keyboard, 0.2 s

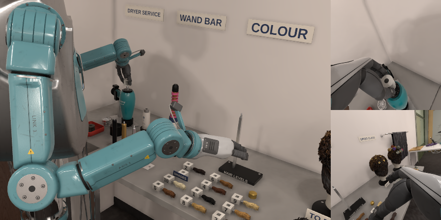R 170 410 782, 27 55 79, 95 -4 -30, 96, tips 15 -12 123, 21 106 124, 4 106 125. L -157 460 1531, 27 95 17, 52 0 -85, 30, tips 15 -24 124, 21 -69 125, 4 -69 126. Base. Camera 1447, 2 36 93, 100 -5 0

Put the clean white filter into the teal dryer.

L> f4 x15
